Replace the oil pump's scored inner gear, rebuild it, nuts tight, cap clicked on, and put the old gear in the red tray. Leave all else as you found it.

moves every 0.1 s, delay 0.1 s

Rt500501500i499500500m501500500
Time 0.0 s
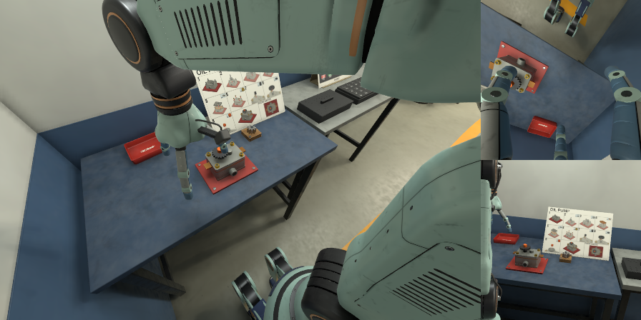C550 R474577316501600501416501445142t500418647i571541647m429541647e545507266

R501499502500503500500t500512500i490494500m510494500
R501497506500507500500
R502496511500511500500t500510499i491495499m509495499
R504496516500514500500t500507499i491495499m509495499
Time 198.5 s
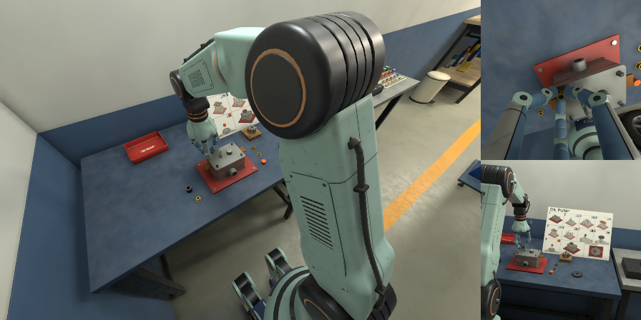C550 R472614359506600499598494482011t500486647i511507646m489506646e518520296

R500500500497442501500t500521487i476485481m524487482
R500499500497441501500t500522486i474484479m525486479
R500499500497441501500m526486479
R500499500497441501500t500522486i474484479m526485479
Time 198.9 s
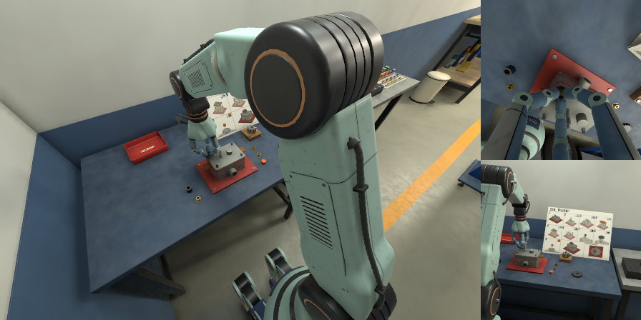C550 R472614359506600499576496565007t500489645i510506645m490506645e518521296

R500499500497441501500
R500499500497441501500
R500499499497441501500
R500499499497441501500
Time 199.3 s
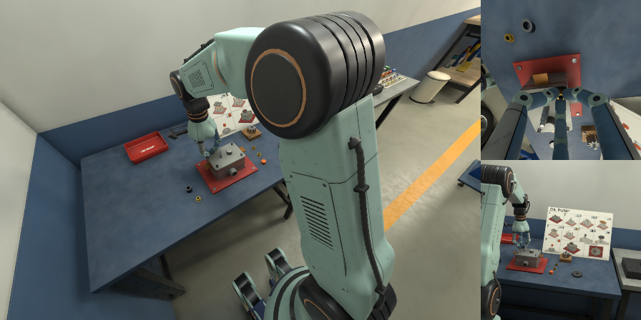C550 R472614359506600499497501600006t500489645i509506644m490505645e518520296

R500499499497441500500
R500499499497441500500
R500499499496441501500
R500499499496441501500i476483480m527486478
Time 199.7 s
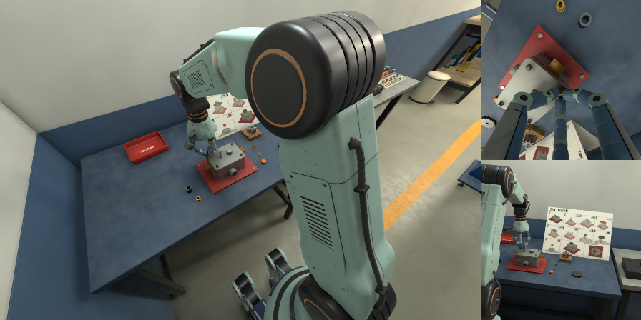C550 R472614359506600499421505561007t500489645i509507644m490505645e518520296

R500499499497440501500
R500499499497441501500
R500499499497441500500
R500499499497441500500
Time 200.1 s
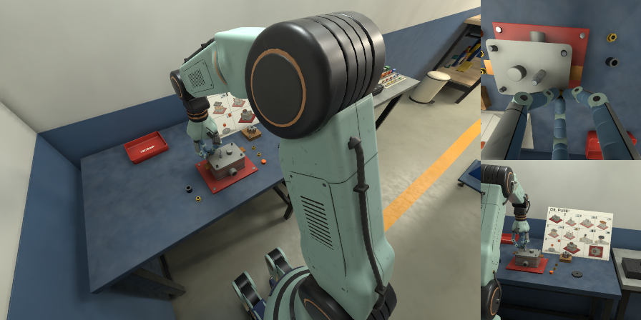C550 R472614359505600499403505476006t500489645i509507644m490504644e518520296

R501499499497442501500
R501499499497442501500
R501499499497441501500t500523485i476482479m527488479
R500499499497445501500
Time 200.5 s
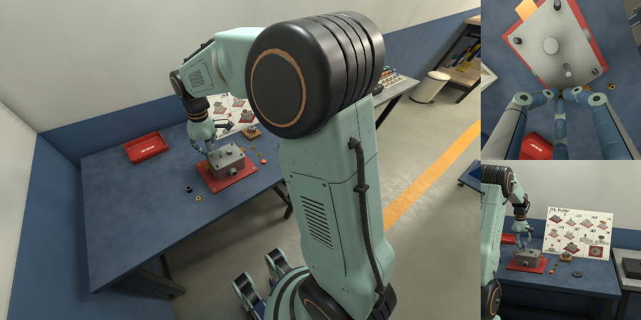C550 R472614359506600499457501410006t500488645i509506644m490504644e518520296

R501499499498465500500
hold
hold
R501499500500500500500
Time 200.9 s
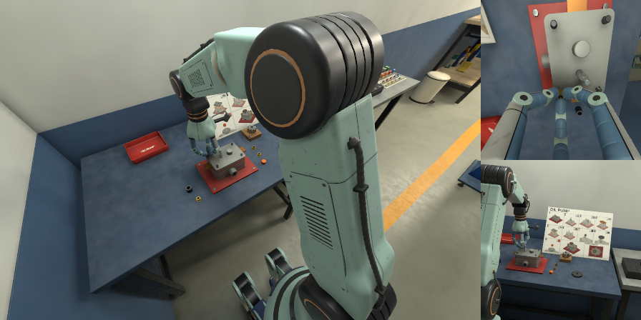C550 R472614359506600499498499400007t500488645i510505645m491505644e518520296

hold
hold
R501497499t500518489i480487485m520489485
R501494499500505500500t500506497i493495496m507496496
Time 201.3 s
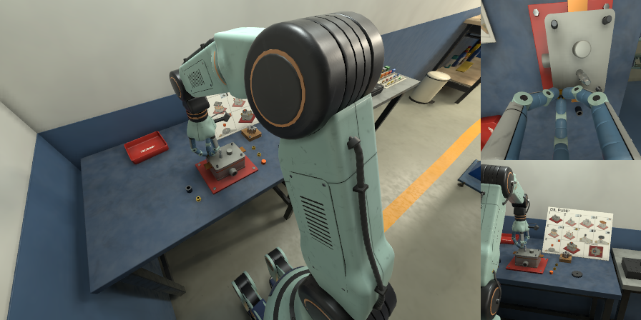C550 R472614359506600499498499400007t500488645i510505645m491505644e518521296

R501492500501524500500t500499500i501501500m499500500
R501490500503544499500t500497500i502502500m498502500
R500491500503552499500
R499491500502554499500t500496500i504502501m496502501
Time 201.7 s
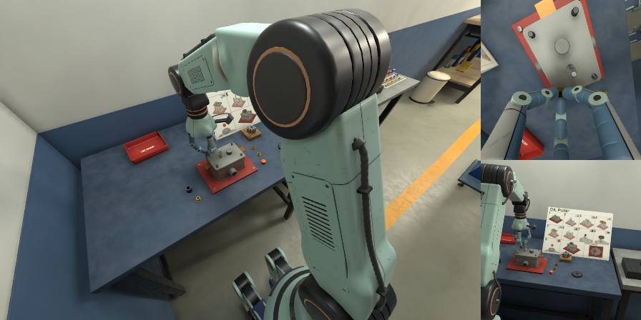C550 R472610359506600499456502410010t500486645i511506645m490506644e519520296

R500494500502554499500t500497500i503502501m496502501
R501498500503555499500t500498501i503502501m496502502
R500500500503555499500t500498501
R500501500502554499500
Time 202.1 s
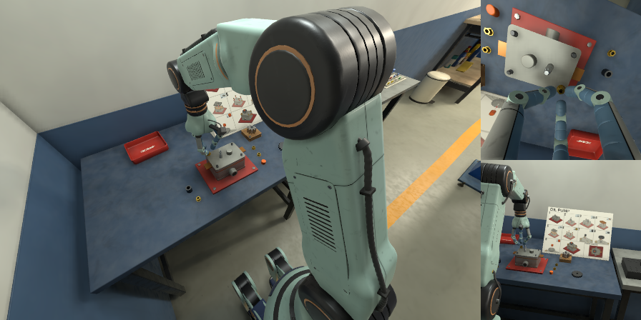C550 R472608359506600499404505471018t500482646i515508646m485509646e519519295

R500501500502554499500
R500500500503554499500i501501501m499500500
R500499500503555499500
R500501500503554499500
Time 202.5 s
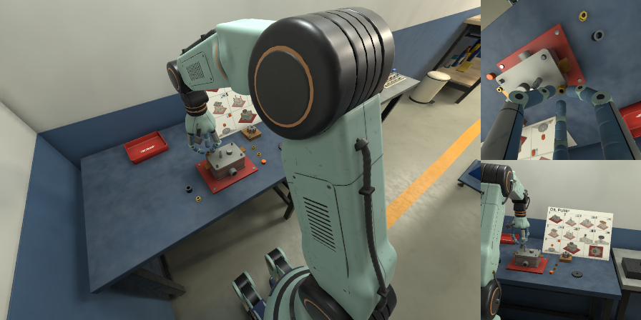C550 R472608359506600499414506550021t500482646i516509646m484509646e519520295

R500506500503554499500
R500510500503554499500
R500511500503554500500
R500510500503551500500
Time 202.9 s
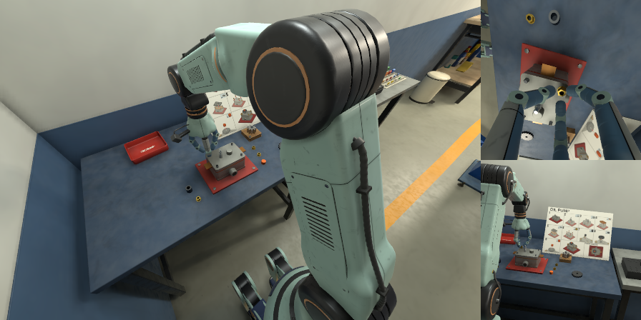C550 R472611359506600499478502598021t500482646i516509647m484509646e519520295

R500506500501532500500
hold
hold
hold
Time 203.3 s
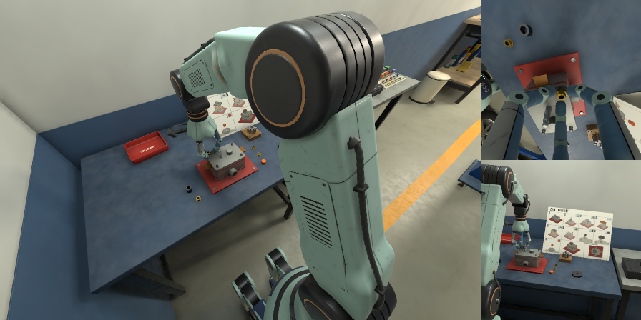C550 R472613359506600498516501599021t500482646i516509647m484509646e518521296

R500500500500498500500t500505500i495497500m504498500
R500500500500493500500
R500500500499475500500t500505500i495497500m504498500
R500499500498456500500t500501500i498499499m501499500
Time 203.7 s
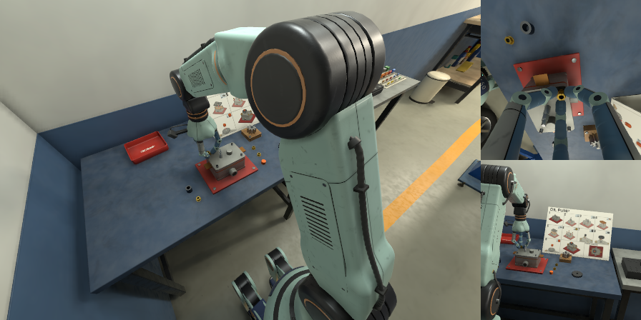C550 R472613359506600499507501600013t500486647i513507647m487507646e518520296

R500500500497448501500t500506497i491494495m508495496
R500500500497447501500t500513493i483489489m517491490
R501500500497446501500t500518490i478486484m523488484
R500499499497446501500t500517490i478486483m522488484
